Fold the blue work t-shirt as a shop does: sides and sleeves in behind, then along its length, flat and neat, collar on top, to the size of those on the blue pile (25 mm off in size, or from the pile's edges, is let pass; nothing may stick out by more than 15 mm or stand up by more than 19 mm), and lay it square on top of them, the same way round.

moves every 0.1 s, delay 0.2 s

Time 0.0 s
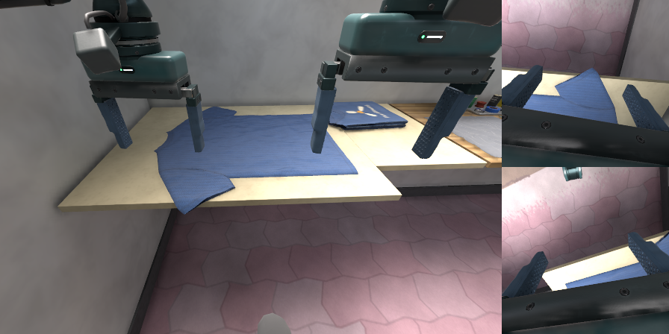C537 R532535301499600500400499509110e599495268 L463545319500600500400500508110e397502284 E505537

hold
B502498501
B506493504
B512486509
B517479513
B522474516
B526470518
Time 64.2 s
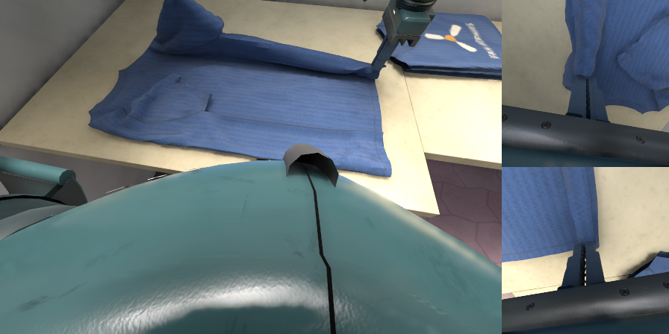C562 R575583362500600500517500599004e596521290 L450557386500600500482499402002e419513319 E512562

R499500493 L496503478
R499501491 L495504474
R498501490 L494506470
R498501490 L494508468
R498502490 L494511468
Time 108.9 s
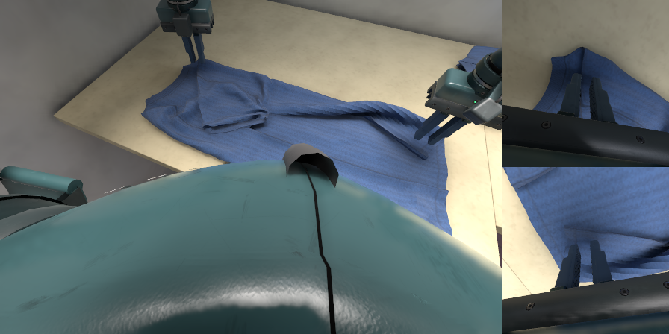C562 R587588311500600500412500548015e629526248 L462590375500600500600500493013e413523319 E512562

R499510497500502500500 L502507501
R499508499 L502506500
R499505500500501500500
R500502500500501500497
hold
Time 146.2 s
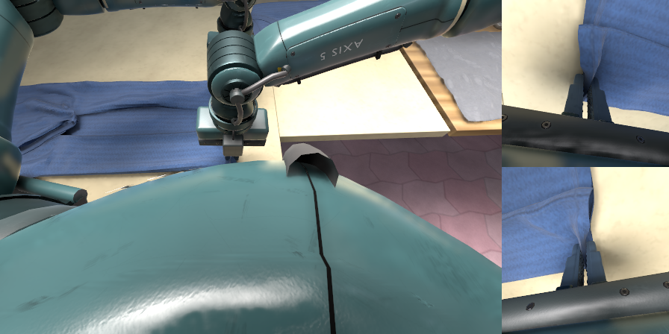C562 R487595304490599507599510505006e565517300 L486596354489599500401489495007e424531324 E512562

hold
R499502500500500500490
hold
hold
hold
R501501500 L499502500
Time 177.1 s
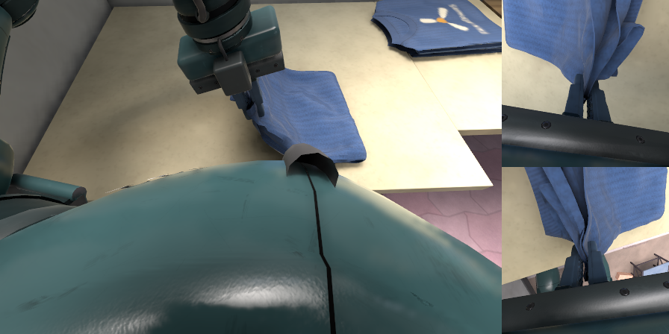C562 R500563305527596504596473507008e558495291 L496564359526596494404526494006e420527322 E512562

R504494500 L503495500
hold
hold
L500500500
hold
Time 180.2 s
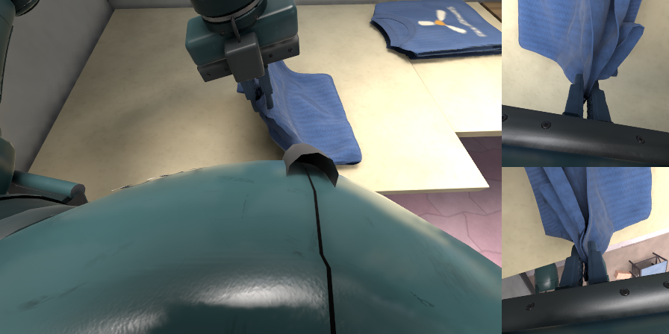C562 R502560305526597504596474507008e562494290 L499561360525597493403525494006e424525323 E512562

R500475500e500478499 L500475500e501478500
R500478500e500479500 L500478500e501479500
R500480500e500480500 L500480500e500479500
R500481500e500481500 L500481500e500480500
R500480500e500481500 L500480500e500481500
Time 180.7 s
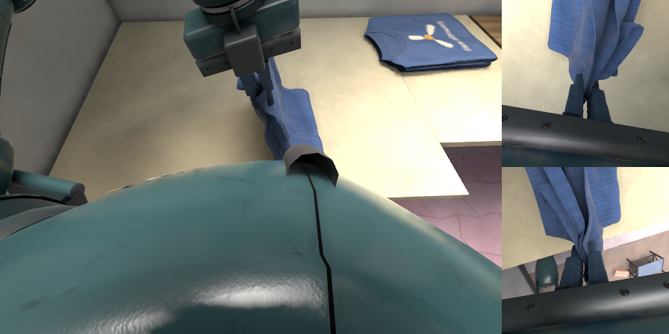C562 R502558305526597504596474507008e562493289 L499559360525597493403525494006e424525323 E512562

R500482500e500481501 L500481500e500482500
R500480500e500480501 L500480500e500480500
R500480500e499479500 L500480500e500479500
R500479500e499479500 L500479500e500479500
R500479500e500479500 L500479500e500479500
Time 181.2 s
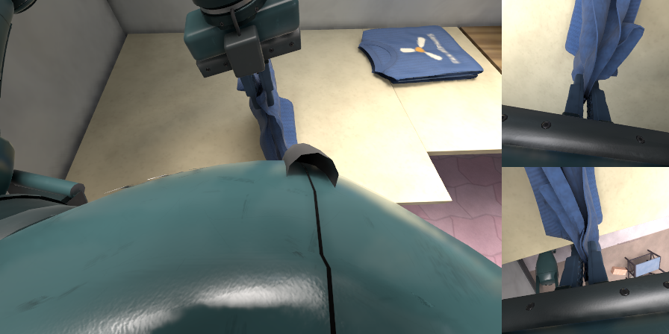C562 R502558305526597504596474507008e562494289 L499559359525597493403525494006e424525323 E512562

R500481500e500480501 L500482500e500480500
R500487500e499483502 L500487500e499484500
Le499491500
hold
R500500499
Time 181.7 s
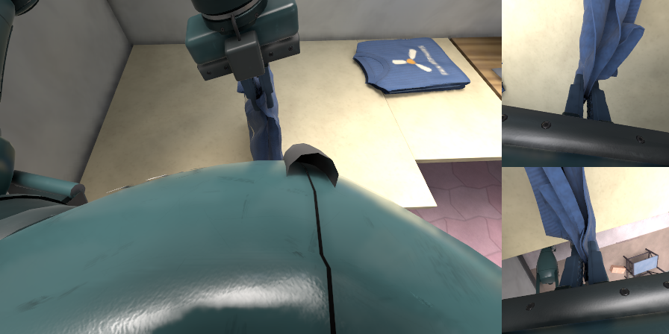C562 R502560305526597504596474507008e562493290 L499561360525597493403525494006e424525323 E512562

hold
hold
R500499500
R500498501 L500498500
R501496501500500501500 L501496499
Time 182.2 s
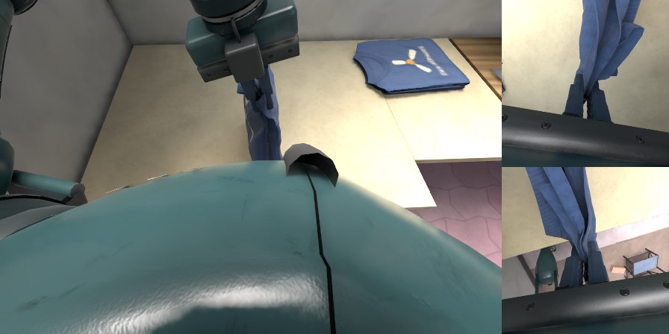C562 R502560305526597504596474507008e562493290 L499561360525597493403525494006e424524323 E512562

R502494500500500502500 L502493499
R503491499500500502500 L502491500499500501500
R504487500499499502500 L503487500499500502500
R505485500499499503500 L504484500499499503500
R507482500499499504500 L504481499499499504500
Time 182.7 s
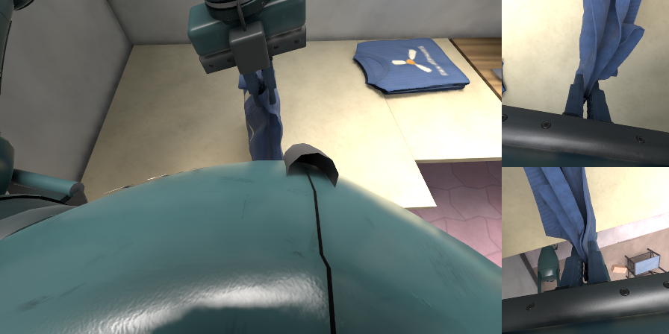C562 R503557305523597504597476507008e564492289 L499558359524597492403524493006e425523323 E512562

R509480499499498504500 L505480499499498504500
R510479500499497504500 L506479499498498504500
R511480500499497504500 L506480499498497504500
R514484500498497504500 L506483499499496504500
R516487500498495503500 L506486499499495504500
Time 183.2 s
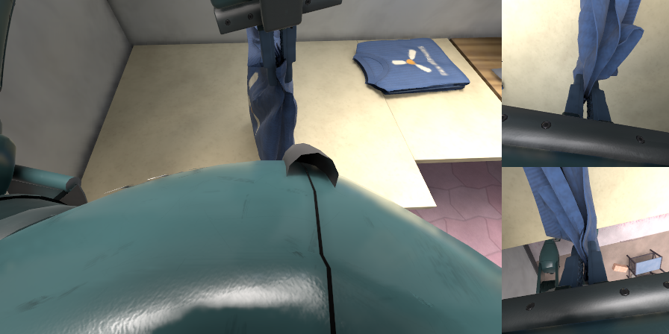C562 R508547305516599503598484511008e571490286 L502548359518598490402517490006e433517323 E512562

R519489500499494503500 L507488499498494504500
R521490500499492504500 L507490498498492503500
R524492501498490504500 L506491497499491503500
R525493502498489503500 L505491497499490503500
R525493502498489502500 L505492496498488503500
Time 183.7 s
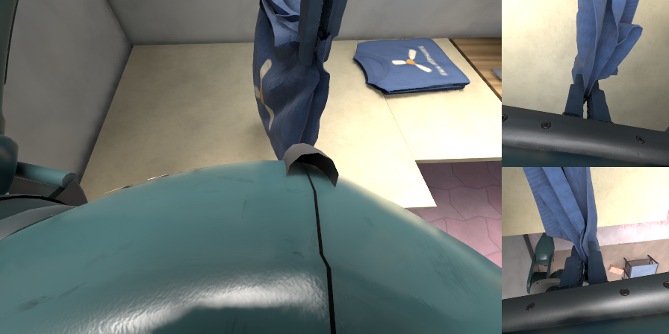C562 R517540305509600502597491522008e583491283 L505541358513599489403510478006e441511322 E512562

R526493502498488502500 L505493495498487503500
R527494503498487502500 L504494494498487503500
R526495504498487502500 L504495494498487502500
R525496505498487501500 L503496494498487502500
R524497506498487501500e515503489 L502496493498487502500
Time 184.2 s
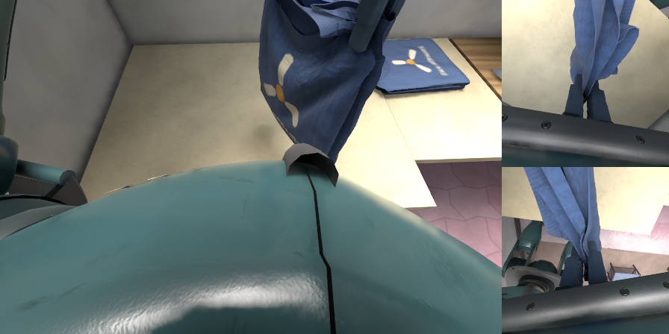C562 R532537307504600500590496543008e596496278 L508537356510599488410504457006e445508321 E512562

R522498506498487501500e513498487 L502497493498487501500
R520498505498487501500e511500490 L501497493498488501500
R518498506498488501500e509505495 L501498493498488501500
R518499507498489501500e508503494 L501499493498489501500
R517499507498489501500e506499493 L502499492498489501500
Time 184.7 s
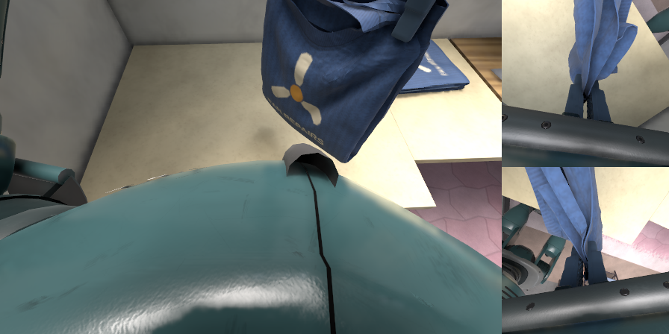C562 R543536310502600497578500563008e604499273 L509536352510599487422500437006e445507321 E512562

R516499507498488501500e505499494 L502498491498488501500
R516499507498488500500e503498495 L501498491498488501500
R516499508498488500500e502497495 L501499492498489501500
R515499508498488500500e501498497 L502499492498489500500
R514499508498488500500e500498498 L502499491498488500500
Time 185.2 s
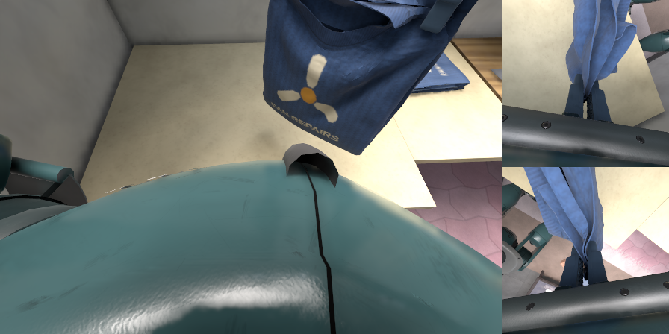C562 R552535314502600494563504578008e608499270 L510535348511598486437496422006e443506320 E512562

R513499508498488500500e499495497 L502499490498488500500
R513499509498489500500e497493497 L502499490498489500500
R512499509498489500500e496493498 L502499490498489500500
R511500509498488500500e497496501 L502499490498488500500
R510500509499488500500e496496502 L501500490498488500500
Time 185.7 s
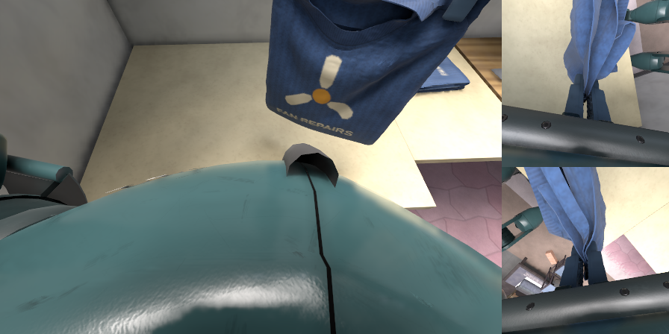C562 R560535319503600491545507589008e607497268 L511535343514598486455493411006e440505320 E512562

R509500509499489499500e495495501 L502500491498489500500
R508499509499490499500e495496502 L502500491498490500500
R506499508499491499500e496499504 L501499492499491500500
R505500507499492500500e496499504 L501499493499492500500
R504500506499493500500e495497502 L501499494499493500500
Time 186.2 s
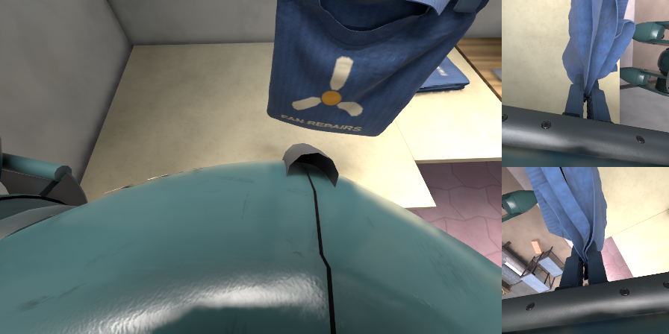C562 R565535324505599489526509596008e605495269 L512535338517598486474490404006e437504319 E512562

R503500505499494500500e495496501 L501500494499494499500
R502500505500494500500e496496501 L501500495500495499500
R502499504500495499500 L500499496500496500500
R502499503500496499500 L500500497500497500500
R501500502 L500500498500498500500
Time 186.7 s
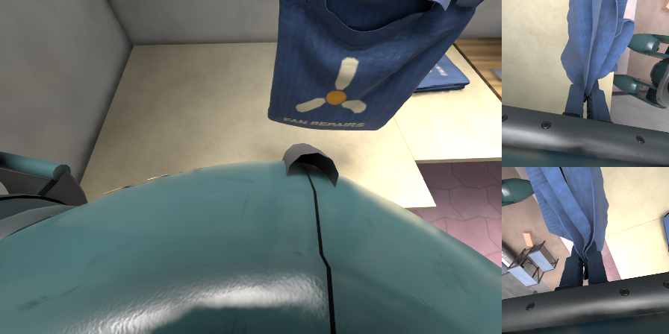C562 R566535327507599489515510598008e603494270 L513535335519597487485490402006e435503319 E512562

L500500499500498500500
hold
hold
L500499500
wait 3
E493495
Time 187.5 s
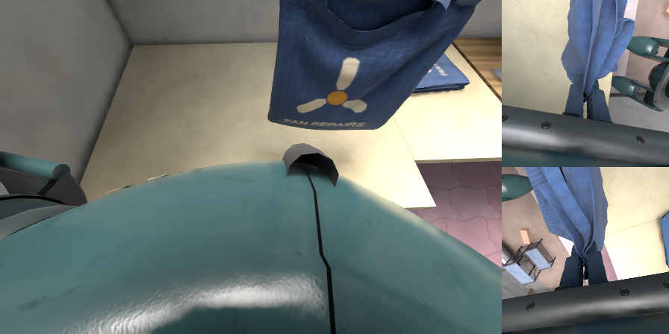C562 R567535327508599489513510599008e602494271 L513535334519597488488490401006e434503318 E512562

R500500500499499500500 E471480
E439459
E412441
E400434
E410440
E440460
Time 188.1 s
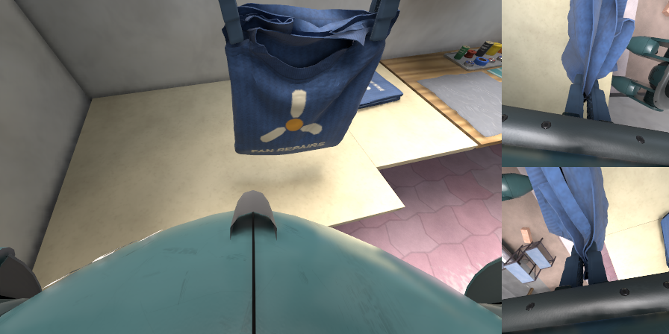C552 R540538339510599491487511599008e589497294 L487538332522597493513490401006e414506297 E497552

hold
hold
hold
hold
hold
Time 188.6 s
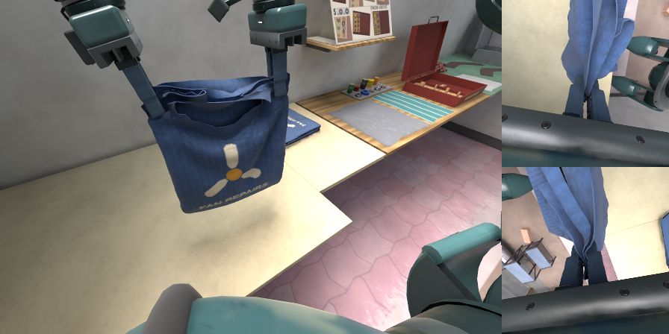C542 R510542345512599494461511592008e569501314 L460542324523597499539490408006e400510271 E482542

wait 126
B500499500
B500497501
B500495503
B500492505
B500490506
B500488507
B500486507
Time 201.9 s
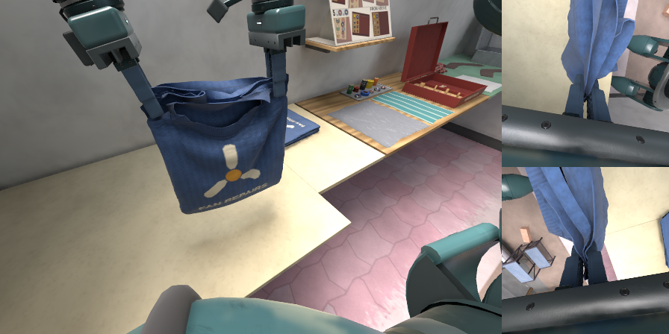C542 R510542345512599494461511592008e569501314 L460542324523597499539490408006e400510271 E482542

B500483509
B500481510
B500479512
B500477512
B500475514
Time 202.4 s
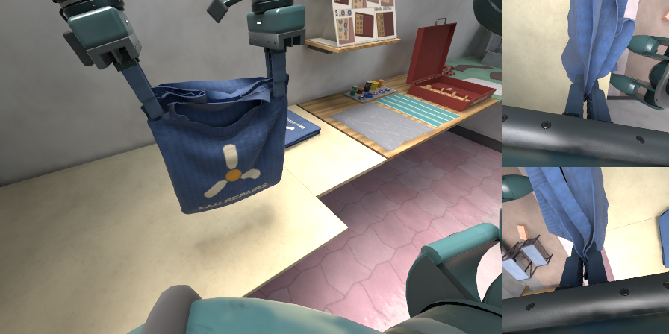C542 R510542345512599494461511592008e569501314 L460542324523597499539490408006e400510271 E482542

B501473515
B501471516
B500470516
B500468517
B500467518
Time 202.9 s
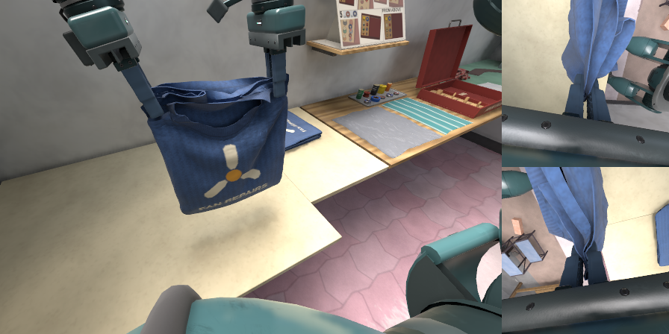C542 R510542345512599494461511592008e569501314 L460542324523597499539490408006e400510271 E482542

B501465519
B501464519
B501463520
B500462521
B500461521
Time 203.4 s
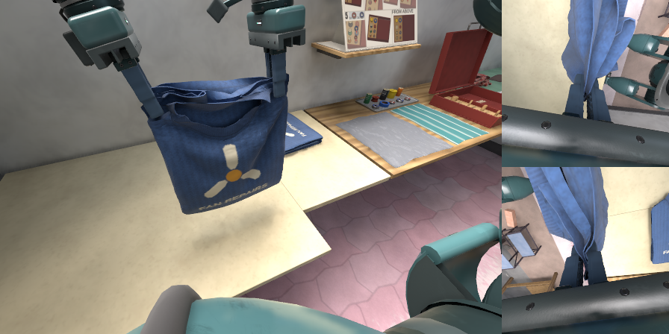C542 R510542345512599494461511592008e569501314 L460542324523597499539490408006e400510271 E482542

B501461521
B501460522
B501460523
B501459523
B501459522
